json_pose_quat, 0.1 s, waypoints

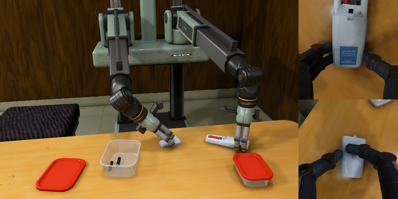R 649 12 20, -21 63 -75, 90 43 12, 20, tips 0 -17 143, 12 4 140, -12 34 148. L 714 266 17, -2 -1 -100, -86 51 1, 41, tips 0 29 144, 12 -30 146, -12 -29 146. Camera 1558 -99 536, -93 5 -37, 7 100 -4
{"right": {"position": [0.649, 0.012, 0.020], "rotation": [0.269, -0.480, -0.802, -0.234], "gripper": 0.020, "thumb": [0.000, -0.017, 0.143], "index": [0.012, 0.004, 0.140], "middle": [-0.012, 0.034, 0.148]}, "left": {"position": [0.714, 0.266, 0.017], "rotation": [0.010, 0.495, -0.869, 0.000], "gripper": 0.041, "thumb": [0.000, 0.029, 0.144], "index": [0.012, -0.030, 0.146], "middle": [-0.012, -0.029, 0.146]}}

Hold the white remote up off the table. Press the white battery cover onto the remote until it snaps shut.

{"right": {"position": [0.649, 0.012, 0.021], "rotation": [0.268, -0.481, -0.801, -0.235], "gripper": 0.006, "thumb": [0.000, -0.015, 0.141], "index": [0.012, 0.002, 0.139], "middle": [-0.012, 0.032, 0.147]}, "left": {"position": [0.714, 0.266, 0.018], "rotation": [0.009, 0.500, -0.866, 0.005], "gripper": 0.026, "thumb": [0.000, -0.012, 0.124], "index": [0.012, 0.004, 0.133], "middle": [-0.012, 0.001, 0.135]}}
